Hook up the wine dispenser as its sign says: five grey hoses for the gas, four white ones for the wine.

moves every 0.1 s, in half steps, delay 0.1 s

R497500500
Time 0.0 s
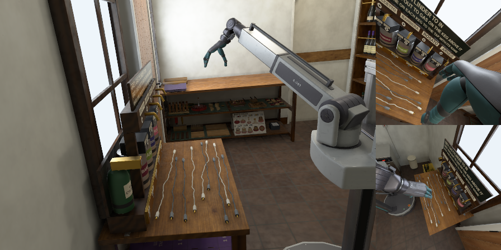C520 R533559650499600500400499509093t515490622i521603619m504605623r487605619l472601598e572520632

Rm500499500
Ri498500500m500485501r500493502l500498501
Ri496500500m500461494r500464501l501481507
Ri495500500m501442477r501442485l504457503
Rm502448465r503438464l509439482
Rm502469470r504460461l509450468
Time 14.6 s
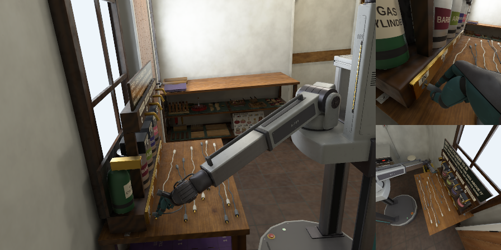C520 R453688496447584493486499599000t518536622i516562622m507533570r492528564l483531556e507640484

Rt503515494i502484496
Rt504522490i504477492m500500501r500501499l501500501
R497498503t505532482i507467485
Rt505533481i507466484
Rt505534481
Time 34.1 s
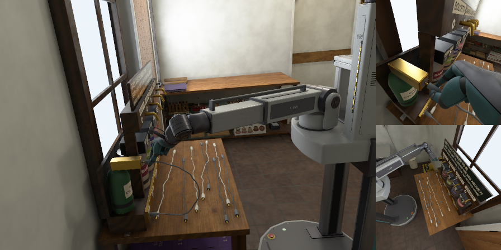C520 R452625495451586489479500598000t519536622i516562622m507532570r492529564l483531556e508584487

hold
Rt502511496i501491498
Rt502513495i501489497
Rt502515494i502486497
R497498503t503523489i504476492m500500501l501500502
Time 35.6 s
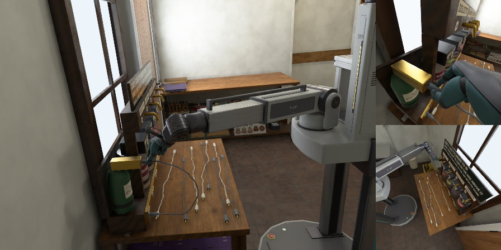C520 R450625495451587489479500598000t518538621i516562622m507532570r492529564l483531557e505584486

R472506490
R474506491
Rt504526485i507465485
R486512493t503524487i506466486
Rt502518491i505472490m500500501
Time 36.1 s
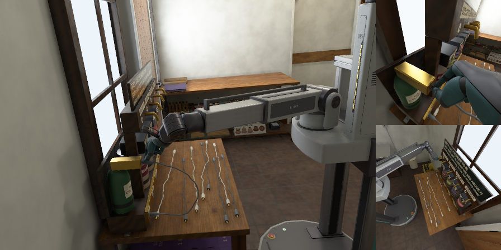C520 R447624494451587490479500598000t516545619i516562622m507532570r492529564l483531557e502583485

Rt502513494i504478493m500500502r499500500l501500502
Rt501508497i503485496m500500504r499500501l501500504
R489514494t500504498i501492498m500500503r500500501l500500502
R493512495t500502499i499498499m500500499r500500499l501500500
R496508498500500500500t500500499i499501500l500500498
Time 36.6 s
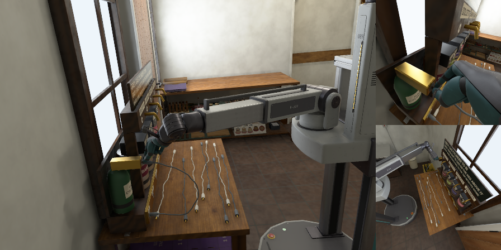C520 R447624495451586490479500598000t516544620i517561622m507532572r492529566l483531558e502583485

R500506503r500500498
R502502506t500499500i500501500
R502502506t500498500
Rt499496500i499503500
Rt499488502i499507501m500500504r500500503l500500502
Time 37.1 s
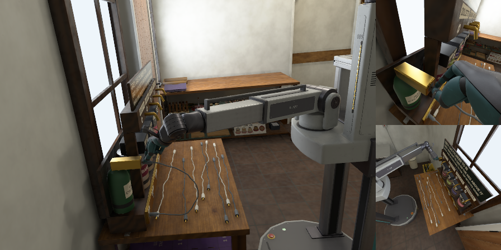C520 R448624495451586490479499598000t517543619i516563622m507532571r492529564l482531556e503583485

R500502503t498482502i499511500m500501506r500499506l500500508
Rt499485502i500507500r499501509l500500506
Rt499493501i500502500m499503510r499502507l500501509
Ri500497500m499502508r499501504l500501505
R501500502498502501500m499502505r500502504l500502507
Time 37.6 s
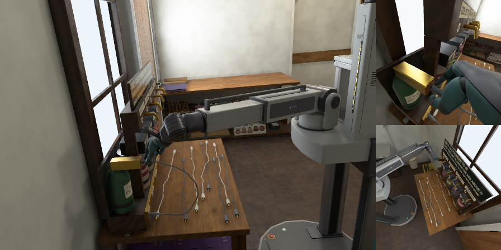C520 R448624495451586490479499598012t515525621i515572623m507534578r492529573l482531563e504583486

R511504501498504504500m500501503r500501503l500501504
R520508501498508510500m500501503r500501503
R523508502498510513500l500500502
R523508502498508513500m500501502
R523510502498508510500
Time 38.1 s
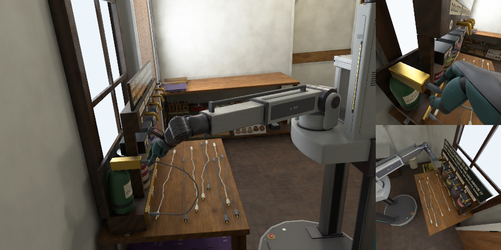C520 R452625495445583492485500599012t515526622i515569623m506536585r491531578l482532569e508586485

R520510501498508510500
R511506501
hold
hold
hold
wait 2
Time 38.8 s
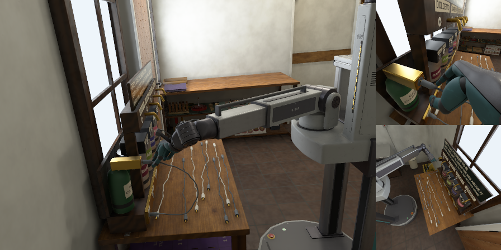C520 R456627495439579493489500599012t515526622i515569623m506536586r491531578l482532570e514589484

R498500504500502500500
hold
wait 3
Ri500496500
Rt500504500i501493499
hold
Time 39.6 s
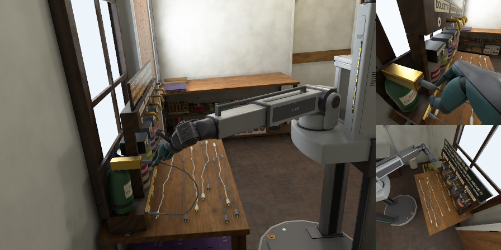C520 R456627495439579494490500600011t515526622i515567623m506536586r491531578l482532570e513589484

hold
Rt500503500i500501500
Rt500503500
Rt500503500
Rt500504500i500501500
Rt500504500i500501500
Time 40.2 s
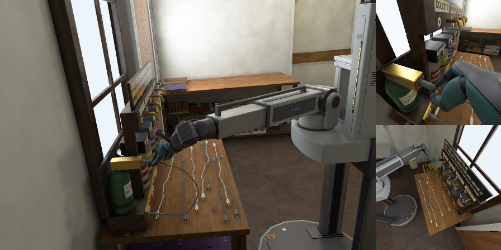C520 R456627495439579494490500600004t515532622i516564622m506537586r491531578l482532570e513589484

Rt500504501i499506501
Rt500503501i499506501
Rt500504500
Rt500505500i500502500
Rt500505500
